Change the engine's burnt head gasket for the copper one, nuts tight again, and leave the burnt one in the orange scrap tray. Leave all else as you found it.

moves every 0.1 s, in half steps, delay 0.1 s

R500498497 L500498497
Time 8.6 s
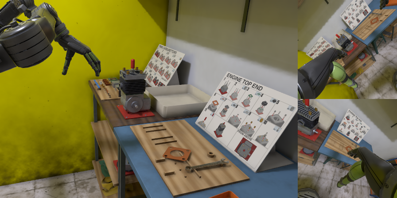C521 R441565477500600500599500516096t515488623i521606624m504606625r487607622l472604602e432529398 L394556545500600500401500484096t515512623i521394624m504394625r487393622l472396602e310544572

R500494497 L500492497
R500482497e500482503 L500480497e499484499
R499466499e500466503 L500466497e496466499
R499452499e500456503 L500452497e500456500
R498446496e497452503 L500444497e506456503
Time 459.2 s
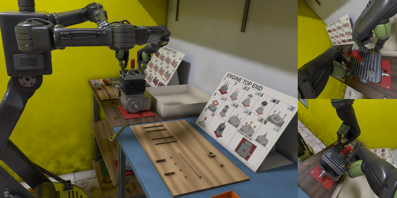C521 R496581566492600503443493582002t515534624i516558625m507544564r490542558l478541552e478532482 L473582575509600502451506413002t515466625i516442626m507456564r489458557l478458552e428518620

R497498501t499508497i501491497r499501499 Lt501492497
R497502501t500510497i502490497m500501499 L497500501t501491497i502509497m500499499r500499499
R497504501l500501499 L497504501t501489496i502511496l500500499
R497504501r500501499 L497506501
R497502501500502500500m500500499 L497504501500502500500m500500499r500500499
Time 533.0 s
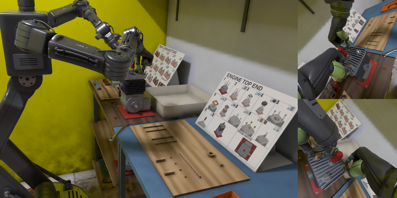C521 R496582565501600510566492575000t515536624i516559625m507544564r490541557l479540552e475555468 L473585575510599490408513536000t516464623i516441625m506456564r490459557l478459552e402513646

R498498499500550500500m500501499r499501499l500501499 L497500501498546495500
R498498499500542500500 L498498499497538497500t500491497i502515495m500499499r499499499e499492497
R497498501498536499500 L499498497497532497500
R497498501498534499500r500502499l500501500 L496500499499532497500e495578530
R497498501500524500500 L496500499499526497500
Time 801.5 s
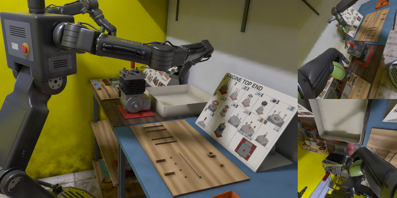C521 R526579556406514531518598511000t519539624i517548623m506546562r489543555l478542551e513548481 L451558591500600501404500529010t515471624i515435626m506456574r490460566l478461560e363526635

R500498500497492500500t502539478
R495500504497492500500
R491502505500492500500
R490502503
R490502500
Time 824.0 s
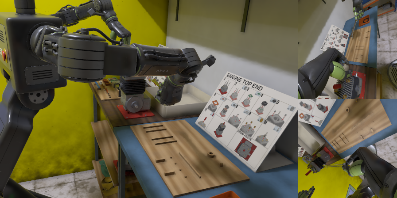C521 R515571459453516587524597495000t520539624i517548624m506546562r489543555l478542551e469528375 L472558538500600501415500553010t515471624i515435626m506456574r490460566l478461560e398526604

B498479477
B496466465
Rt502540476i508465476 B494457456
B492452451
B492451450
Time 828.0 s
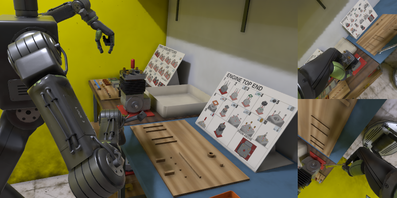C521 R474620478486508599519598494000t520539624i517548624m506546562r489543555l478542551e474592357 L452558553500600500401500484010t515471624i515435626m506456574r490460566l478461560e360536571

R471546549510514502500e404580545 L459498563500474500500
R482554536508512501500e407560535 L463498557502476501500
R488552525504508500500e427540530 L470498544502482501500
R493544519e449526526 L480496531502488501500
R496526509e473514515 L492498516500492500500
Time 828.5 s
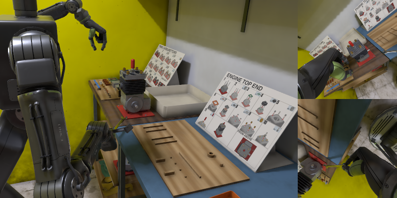C521 R469633489494502600518598499000t520539624i517548624m506546562r489543555l478542551e453607367 L442558568500600500406500466010t515471624i515435626m506456574r490460566l478461560e349538565

hold
hold
L501498496
hold
hold
R503498499
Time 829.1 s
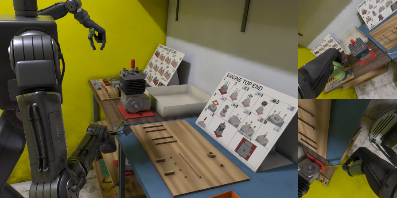C521 R469634489495503600518598498000t520539624i517548624m506546562r489543555l478542551e452607368 L441558569500600500407500464010t515471624i515435626m506456574r490460566l478461560e349538565

R506500496
hold
hold
R501502498
R501518498e488504504
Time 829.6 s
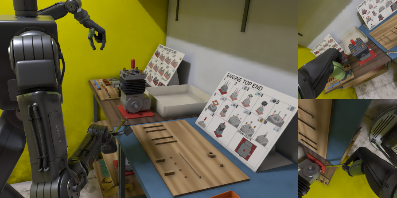C521 R470635489495503600518598498000t520539624i517548624m506546562r489543555l478542551e453607367 L442558569500600500407500464010t515471624i515435626m506456574r490460566l478461560e349538565

R501534498e476508508
R503532499e476508508
R501524498e483506506
R501512498e490502503
Re497500501
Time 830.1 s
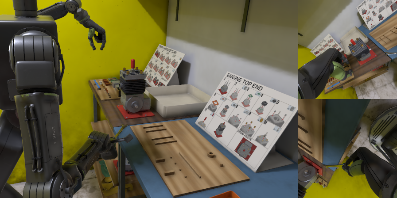C521 R470642489495502600518598499000t520540624i517548624m506546562r489543555l478542551e448608369 L441558569500600500407500464010t515471624i515435626m506456574r490460566l478461560e349538565

R501498498499500502500
hold
hold
R501500498t502532484i506472484
Rt501511496i502490496
Rt500499500i500501500
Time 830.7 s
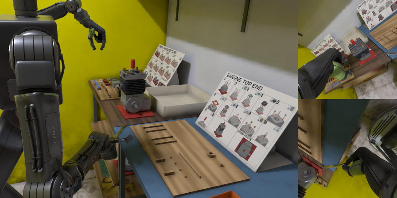C521 R470642489495503600518598498000t520539624i517548624m506546562r489543555l478542551e448608369 L441558569500600500407500464010t515471624i515435626m506456574r490460566l478461560e349538565

Rt500498500i500503500
Rt500496499i499504499
Rt497490500i498513500m500498504r500498504l501498502
Rt495489500i497516501m500497505r500499503l501497503
Rt495493500i498511501m500499505r500498507l500499504
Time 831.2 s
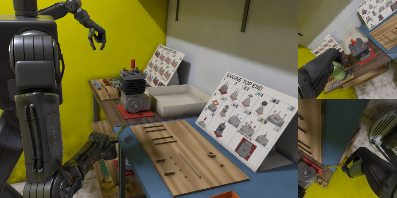C521 R470642489495503600518598498005t519531624i516558624m506544565r490542557l478540552e448608369 L441558569500600500407500464010t515471624i515435626m506456574r490460566l478461560e349538565

Rt497499500i499503501m500500503r500499503l501500503
Rm500500502r501497504l501500502
Rm500500502r501499503l501500502
Ri500499500m500500502r500499503
Rm500500502l500500502
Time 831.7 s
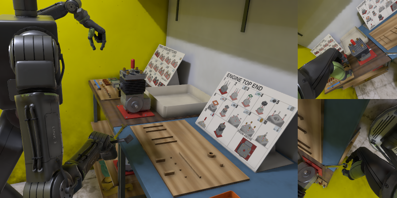C521 R470642489495503600518598498011t515528624i515566625m506543569r491539564l479539557e448608369 L441558569500600500407500464010t515471624i515435626m506456574r490460566l478461560e349538565

R500498496m500500502r500500502l500500502
R502498477m500500502r500501501e487496482
R503494458m500500502r500501501l500500502e479488466
R503476452m500500502e481484461
R502452460m500500502e479484466
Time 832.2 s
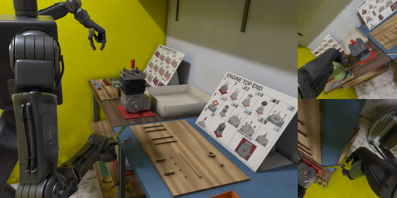C521 R470639482495503600518598498011t515528624i515565625m507543572r490540566l478539560e445606362 L441558569500600500407500464010t515471624i515435626m506456574r490460566l478461560e349538565

R502430477e484490481
R501414492m500501502e496496494
R502420501e499504504
R502438501e486510514
R503466499e483508511
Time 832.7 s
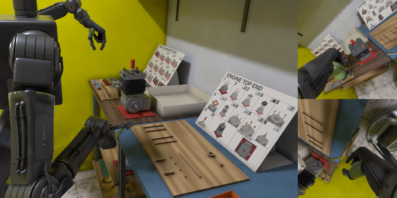C521 R470620479494503600518598498011t515528624i515565625m507544574r490540566l478539560e442606361 L441558569500600500407500464010t515471624i515435626m506456574r490460566l478461560e349538564

R501488498
hold
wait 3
Rt500499501i500502501
Rt499491502i499512502
Rt499477502i499526501
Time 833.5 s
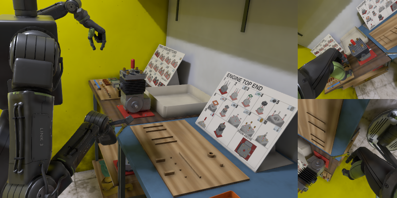C521 R470619479494503600518598498013t515527625i515567626m507544575r490540566l478539560e441606362 L441558569500600500407500464010t515471624i515435626m506456574r490460566l478461560e349538565

Rt500466499i500534498
Rt501469497i501528496
hold
hold
hold
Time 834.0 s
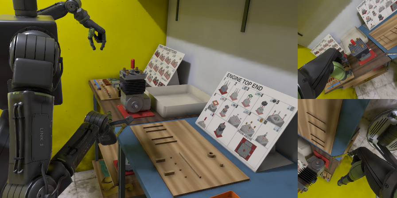C521 R470619479494503600518598498070t515489623i515604624m507544575r490540566l478539560e441606362 L441558569500600500407500464010t515471624i515435626m506456574r490460566l478461560e349538565

hold
R505500504499486491500t500511501i500488501
R507500509500472483500
R511500511500464477500t500513500i500488499
R512500513499460474500t500510496i500489489
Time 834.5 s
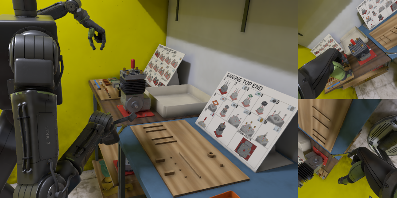C521 R471619480478505597529596502053t515500624i515591625m507544575r490540566l478539560e451604361 L441558569500600500407500464010t515471624i515435626m506456574r490460566l478461560e349538565

R511498517503454471500t500512489i501487482
R510498519503450469500t500512484i501490485
R511498521504448467500t500510486i501491492
R510498523507446464500t501512492i501490499
R512498526510442463500t501510497i501492500
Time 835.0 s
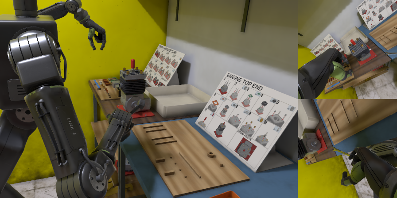C521 R472619486439515577551582525025t516518607i517573608m507544575r490540566l478539560e472599367 L442558569500600500407500464010t515471624i515435626m506456574r490460566l478461560e349538564

R511496528511440461500i500495500
R510496530513438460500t500500499i500498499m500500499
R508496531516436459500t501507497i502490495m500500497r500500498l501500498
R505496532518434458500t500501500i500498500m499500500r499500500l501500500
R503496531520434458500t501502501m500500501r500500501
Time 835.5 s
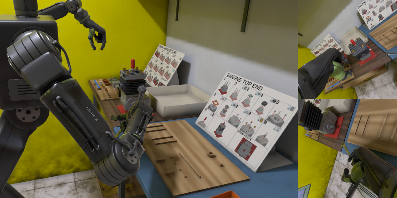C521 R473620493414537535551555566010t517528605i518562605m506544573r490540565l479539559e488594384 L442558569500600500407500464010t515471624i515435626m506456574r490460566l478461560e349538565

R503496531522434459500t500502500i500498501m500500501r500500501l500500501
R503496531523432457500t501512496i502488495m500500497r500500497l500500498
R501494530525432458500t500501500i500501500m499500500r500500499l500499500
R499494530526432461500t500497502i499506502m500500501r500500501l500500501
R499494530527432463500r500500502l500500501
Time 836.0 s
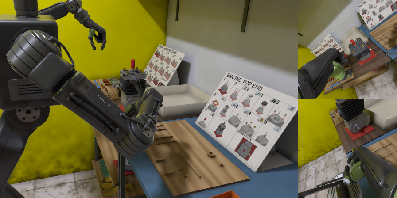C521 R474620501425566493512523596008t517531605i518563607m506544573r490540565l479539559e495588405 L442558569500600500407500464010t515471624i515435626m506456574r490460566l478461560e349538565

R498496527527432463500t500497501
R499496525528434466500
R499498525527434468500
R498502523527436470500
R497506520528438472500
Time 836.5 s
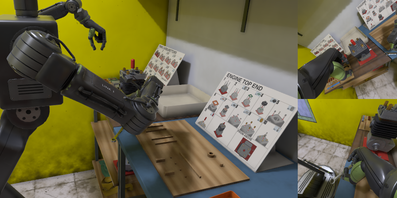C521 R475621508461589477455504589012t517528606i517566608m506544574r490540566l478539560e496581424 L442558569500600500407500464010t515471624i515435626m506456574r490460566l478461560e349538565

R495512513527440474500e503470544
R495516507525442475500e512458535
R497516501523444479500e513456527
R497516497522448481500e509466521
R496516494522452483500e501484513
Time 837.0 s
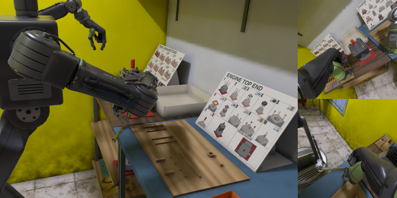C521 R476626511493599486415502553012t517528606i517566608m506544574r490540566l478539560e498571433 L442558569500600500407500464010t515471624i515435626m506456574r490460566l478461560e349538565

R495514496521456484500e496496509
R495512496518460487500
R496510494512466490500
R498508495507480492500
R499508497
